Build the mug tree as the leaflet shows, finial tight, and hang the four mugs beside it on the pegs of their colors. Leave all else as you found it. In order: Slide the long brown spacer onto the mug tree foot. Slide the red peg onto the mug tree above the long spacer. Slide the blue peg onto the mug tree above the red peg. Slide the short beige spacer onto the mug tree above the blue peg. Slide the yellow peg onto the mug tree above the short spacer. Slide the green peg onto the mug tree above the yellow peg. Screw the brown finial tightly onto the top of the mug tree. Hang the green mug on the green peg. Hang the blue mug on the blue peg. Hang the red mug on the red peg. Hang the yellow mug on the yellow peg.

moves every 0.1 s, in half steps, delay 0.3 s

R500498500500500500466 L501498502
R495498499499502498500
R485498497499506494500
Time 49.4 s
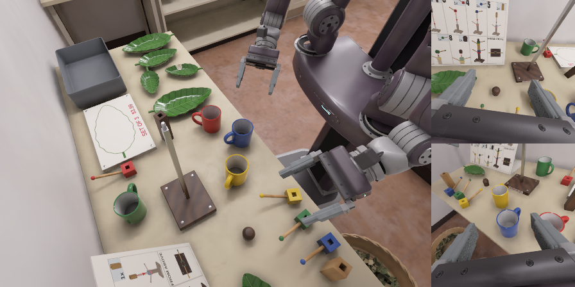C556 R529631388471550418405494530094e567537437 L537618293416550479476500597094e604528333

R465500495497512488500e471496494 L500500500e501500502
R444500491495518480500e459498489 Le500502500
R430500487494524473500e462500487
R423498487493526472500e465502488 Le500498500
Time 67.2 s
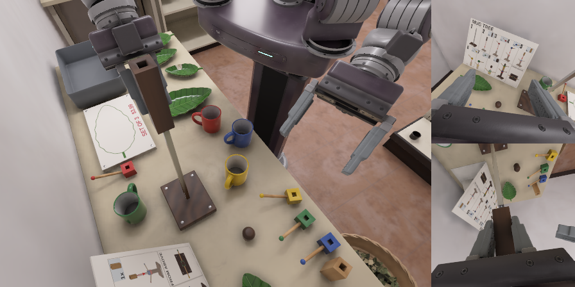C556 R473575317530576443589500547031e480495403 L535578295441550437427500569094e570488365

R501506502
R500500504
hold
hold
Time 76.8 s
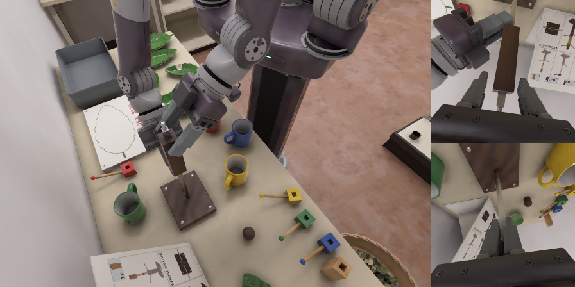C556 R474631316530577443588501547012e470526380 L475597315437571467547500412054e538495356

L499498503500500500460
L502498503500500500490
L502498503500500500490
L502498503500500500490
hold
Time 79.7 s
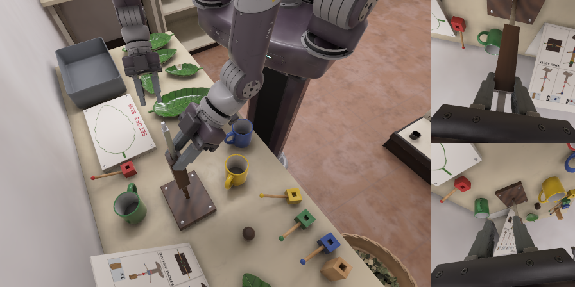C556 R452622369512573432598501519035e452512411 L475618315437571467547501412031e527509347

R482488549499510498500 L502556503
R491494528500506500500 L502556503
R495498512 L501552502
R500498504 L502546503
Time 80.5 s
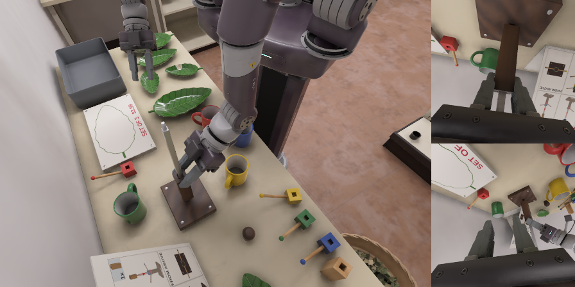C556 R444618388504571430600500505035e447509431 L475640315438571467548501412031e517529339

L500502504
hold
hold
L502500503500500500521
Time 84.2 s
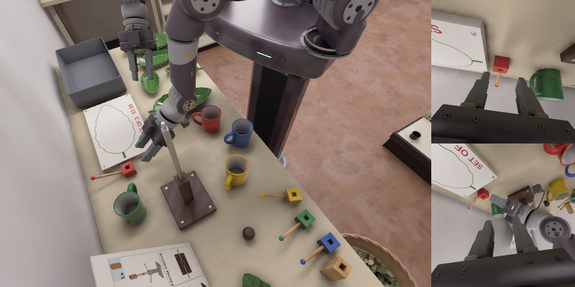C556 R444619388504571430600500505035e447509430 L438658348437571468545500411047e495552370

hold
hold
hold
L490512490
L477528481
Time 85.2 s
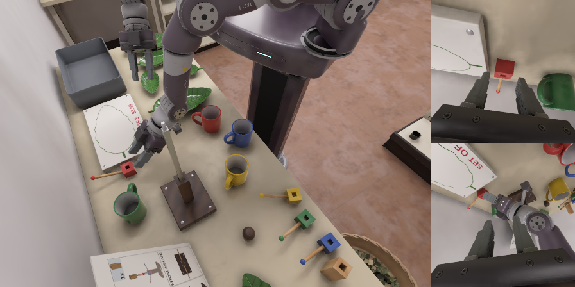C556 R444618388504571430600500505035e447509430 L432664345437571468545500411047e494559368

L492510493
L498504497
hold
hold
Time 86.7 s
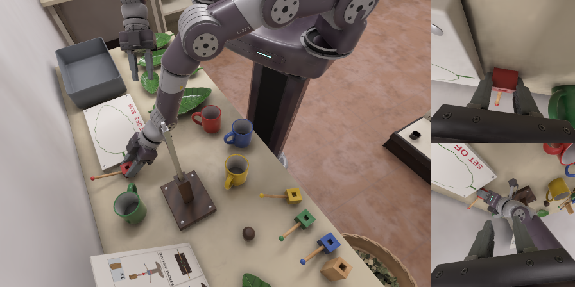C556 R444618388504571430600500505035e447509430 L425672341437571468545500411037e494570366

L503470498
L506446494501494502500
L514428487500486500500
L520412479500476500500
L528404472500466500500
L530400469500462500500
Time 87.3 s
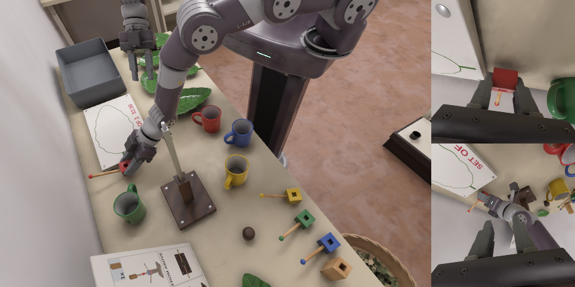C556 R444619388504571430600500505035e447509430 L425667341437571468546501411037e494564366

L533398469499460498500
L535400468499460498500
L536400470499460498500
L538400473500462500500
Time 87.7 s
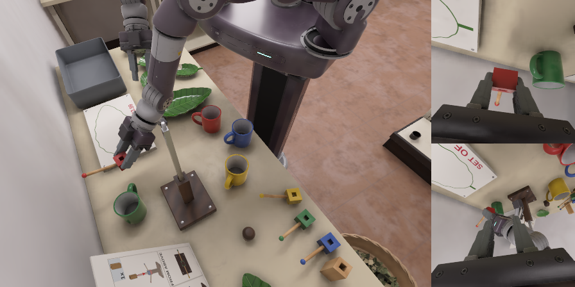C556 R444618388504571430600500505035e447509430 L430648335445571456564501423037e495546368

L539400475500460500500
L541400479499460498500
L543400482499460498500
L545400486499460498500
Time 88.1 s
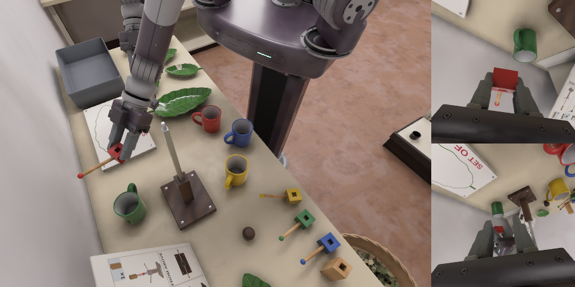C556 R444619388504571430600500505035e447509430 L436627329459571442582501443037e499529370

L549400488500460500500
L551398491502460499500
L549400492501462497500
L550398494499460498500
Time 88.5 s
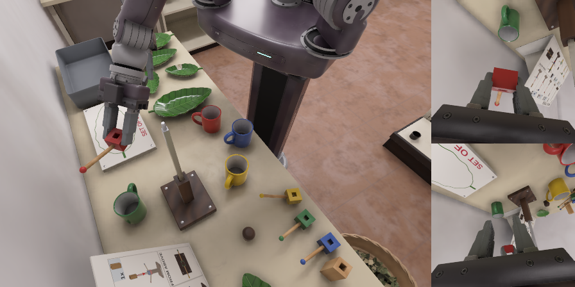C556 R444618388504571430600500505035e447509430 L444607325477571433595501467037e505516372

L550402494500460500500
L552412493500460500500
L557424490499460498500
L565450485499460498500
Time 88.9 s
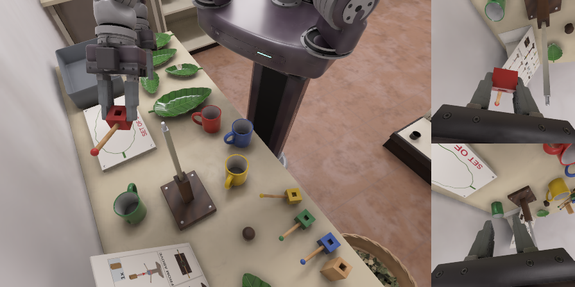C556 R444618388504571430600500505035e447509430 L454586323496571430600500494037e513506373

L570476480500462500500
L574502476500462500500
L573520474502466499500
L557520479499474498500
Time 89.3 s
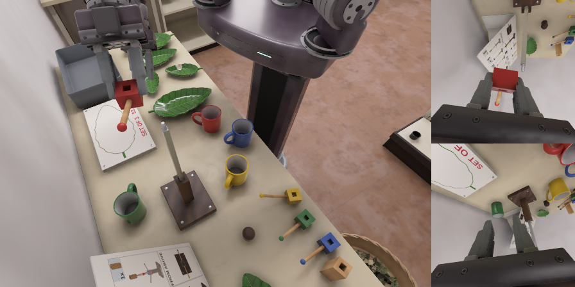C556 R444618388504571430600500505035e447509430 L465571321515571431598501522037e518501373

L538514490499484498500
L519506496500492500500
L509500499
hold
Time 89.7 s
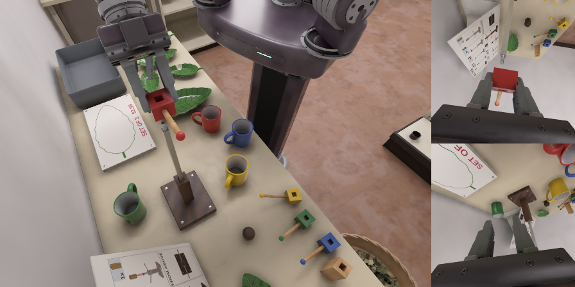C556 R444618388504571430600500505035e447509430 L478574316531571437590500544037e520501369

hold
L499502498
L494504497
L487508494499500498500
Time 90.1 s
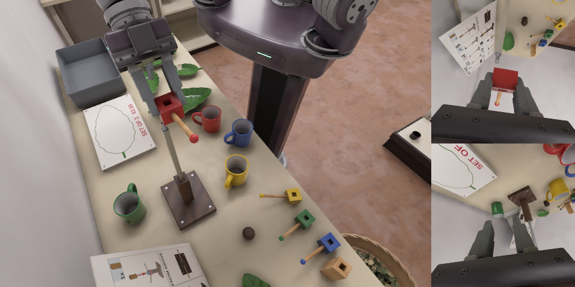C556 R444618388504571430600500505035e447509431 L480575316533571438588500547037e520501368

L484512493
L487518494
L494520497
L502522499
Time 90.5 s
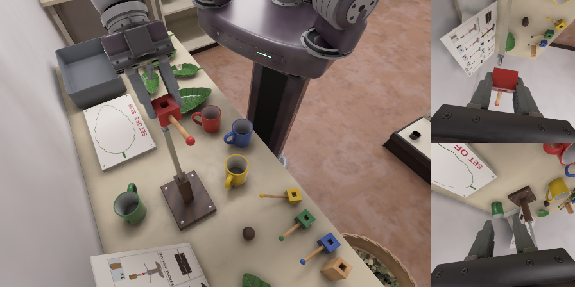C556 R444618388504571430600500505035e447509430 L479576315534571438588500547037e518502368

L503522501
L503520501
L503520501
L504516500
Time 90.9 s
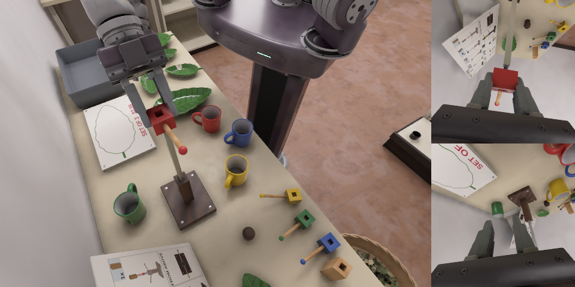C556 R444618388504571430600500505035e447509430 L476580314534570437588500547037e515505367

L503510501
hold
L503500501
hold
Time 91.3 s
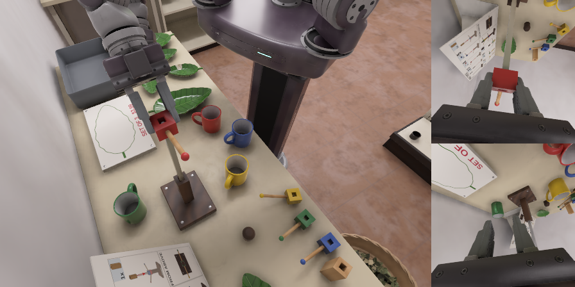C556 R444618388504571430600500505035e447509430 L476585314534570437588499547037e513507366

hold
L503506501
L504518500
L504538500
L502554499
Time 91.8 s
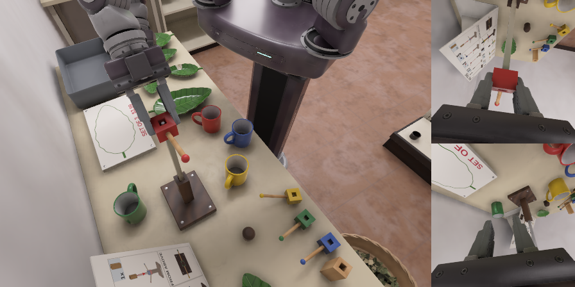C556 R444618388504571430600500505035e447509430 L476585314534570437588499547037e513507366

L503564501
L503566501
L503568501
L502570499
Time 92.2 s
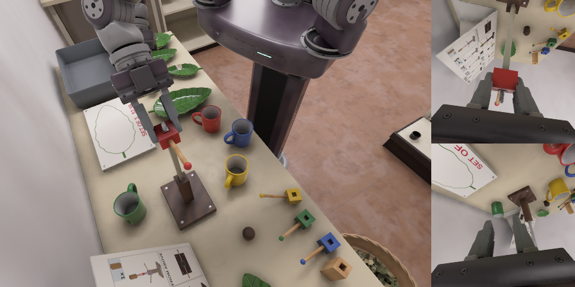C556 R444618388504571430600500505035e447509430 L477593314534570438588499547037e510511365

L503568501
L503568501
L502568499498502501500
L502566499
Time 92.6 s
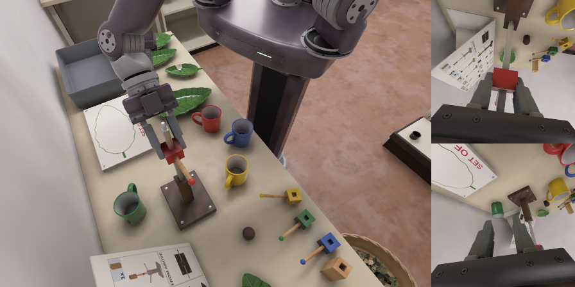C556 R444618388504571430600500505035e447509430 L477607314534570437588499547037e505519364

L503566501
L503564501
L503552501
L503536501
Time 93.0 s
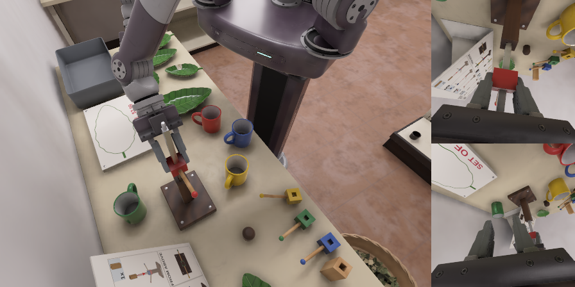C556 R444618388504571430600500505035e447509430 L477622314534570437588500547037e500529363

L503522501
L503512501
L503506501
hold
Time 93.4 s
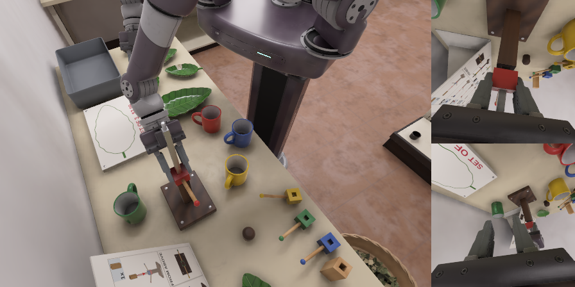C556 R444618388504571430600500505035e447509431 L477634314533570437588500547037e497538362

hold
L503502498502500499521
hold
hold
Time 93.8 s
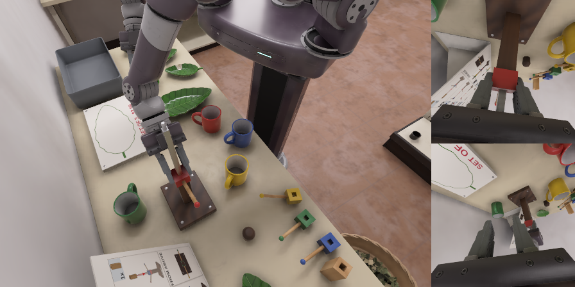C556 R444618388504571430600500505035e447509430 L477635314533570437588500547037e497539362

hold
hold
hold
L503498501
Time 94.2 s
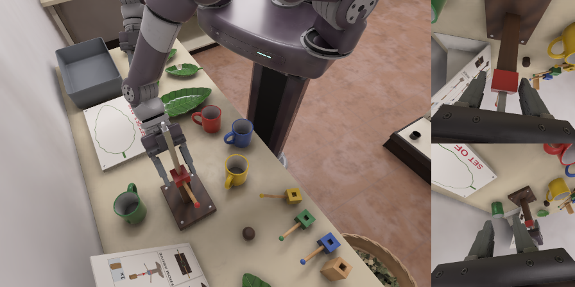C556 R444619388504571430600500505035e447509430 L476635314534570437588499547058e497539362

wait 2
L498492508
L494486517
L489474532
L490468543500502500508
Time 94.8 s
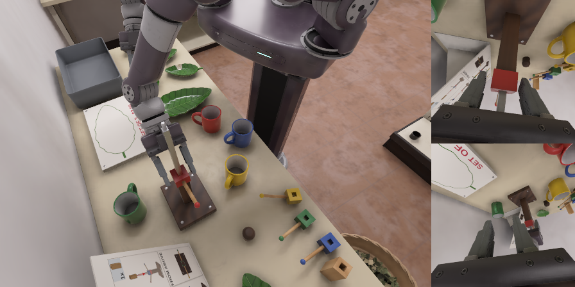C556 R444618388504571430600500505035e447509431 L477635314534570437588499547058e497539362

L510466545501510502500
L538470538501520502500
L569472532503528501500e531424521
Re493500500 L593478525504534500500e537422516
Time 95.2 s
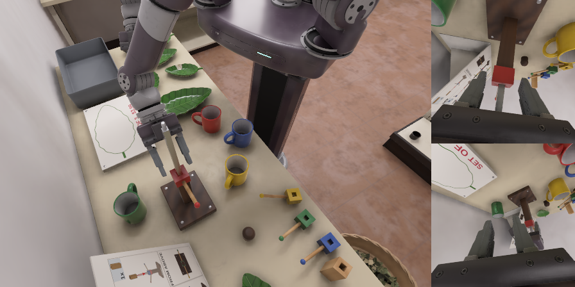C556 R444618388504571430600500505035e447509431 L474631320533570437589500546060e497536366

L603482521504538500500
L606488519504540500500
L601492511504538500500
L599498500503536498500
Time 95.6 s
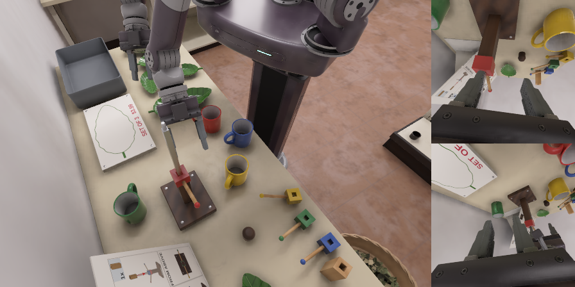C556 R444618388504571430600500505035e446508430 L486625327520571433596500528066e503521371

L595508489502536499500
Re501500502 L594516478502536499500e527516438
L590524468503536498500e532532407
L588532460505536497500e549546370
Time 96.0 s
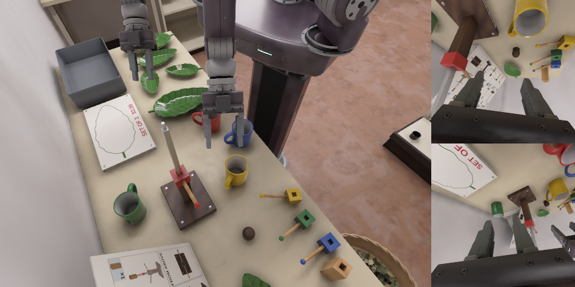C556 R444618388504571430600500505035e446509430 L507623329500573432600499500066e512512370

Re497500499 L586538453503536498500e590556344
L587542447503536498500e639558329
L588544444502534499500e686550346
Re497500499 L590544443502534499500
